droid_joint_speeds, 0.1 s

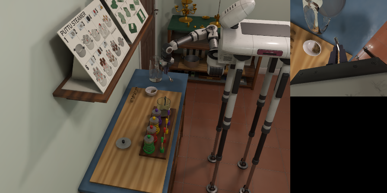R joints 88 109 -95 124 99 -76 81, 611 -190 938, 4 -7 -100, -73 -69 2, 7. Torso joints 648. Base. Camera 353 1681 2113, 18 -78 -60, -98 -21 -2

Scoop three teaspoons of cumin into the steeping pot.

[-0.37, 0.05, -0.03, 0.16, -0.50, -0.01, -0.33, 1.00, -0.004, 0.000, 0.000, 0.00]
